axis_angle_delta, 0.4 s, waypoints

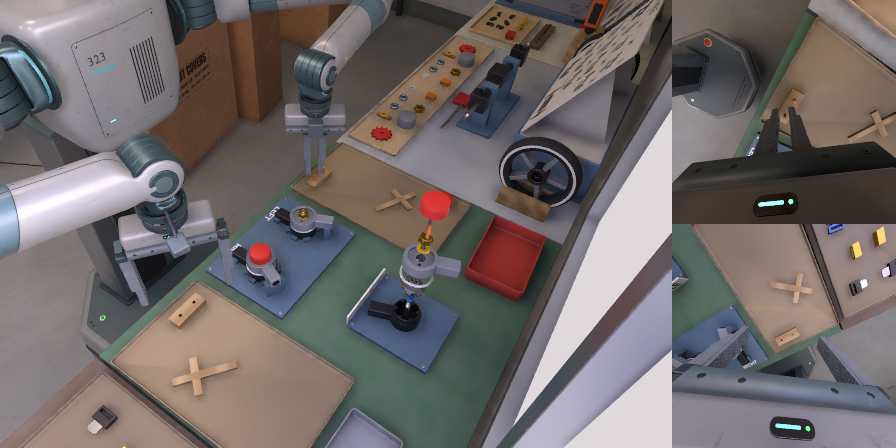R 488 -239 948, 0 0 -100, -60 -80 0, 128. L 425 220 852, 0 0 -100, 80 61 0, 17. Base. Camera 941 -518 1642, -35 58 -74, 83 55 4

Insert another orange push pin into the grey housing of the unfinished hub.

right position: 0.0 0.0 0.0; rotation: 0.37 0.92 -0.10 0.2
left position: 0.1 0.0 -1.1; rotation: -0.47 -0.85 0.23 0.2
base: -0.1 0.0 0.0
